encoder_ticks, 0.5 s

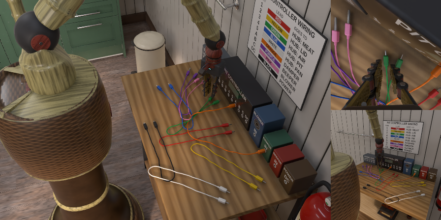R joints -7 49 34 69 -1 29 -28, 661 80 51, 0 -1 -100, 59 -81 0, 18. Torso joints 409. Base. Camera 160 -952 1088, 19 68 -71, 96 -29 -3
1965,2602,2432,2831,2042,2373,1724,18,409,0,0,2048

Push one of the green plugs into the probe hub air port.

1965,2607,2434,2829,2043,2367,1724,18,409,0,0,2048
